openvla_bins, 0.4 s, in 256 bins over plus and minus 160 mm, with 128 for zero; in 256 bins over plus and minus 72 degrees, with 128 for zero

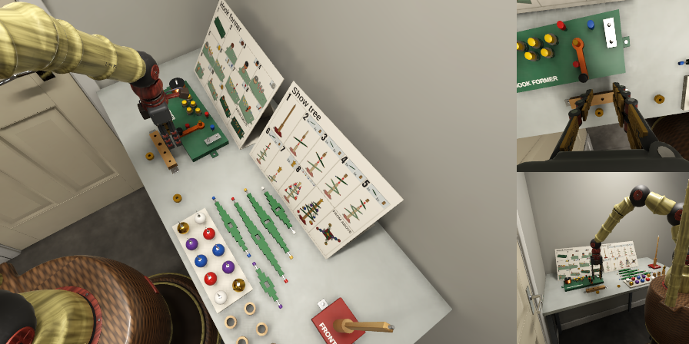R -275 -114 937, 0 46 89, 42 81 -42, 42. Base. Camera 877, 1 -46 -89

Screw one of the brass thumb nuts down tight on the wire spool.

72 148 134 128 132 136 81 128 128 128
